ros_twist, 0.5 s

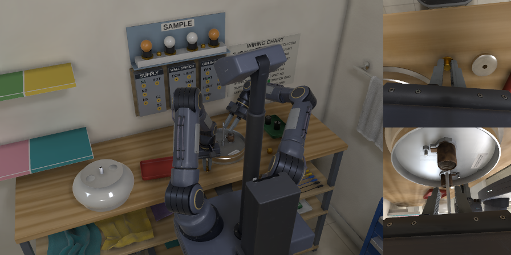R 531 -179 968, -27 66 -70, -93 -37 0, 28. L 394 -14 879, 0 0 -100, 16 99 0, 13. Base. Camera -819 460 2042, 77 -26 -58, -34 -94 -3

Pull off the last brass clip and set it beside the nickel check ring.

right_twist: {linear: {x: 0.056, y: -0.122, z: 0.042}, angular: {x: -0.37, y: 0.03, z: -1.75}}
right_gripper: {position: 0.032}
left_twist: {linear: {x: -0.001, y: -0.001, z: -0.008}, angular: {x: 0.00, y: 0.00, z: 0.00}}
left_gripper: {position: 0.000}
cmd_vel: {linear: {x: 0.000, y: 0.000}, angular: {z: 0.000}}
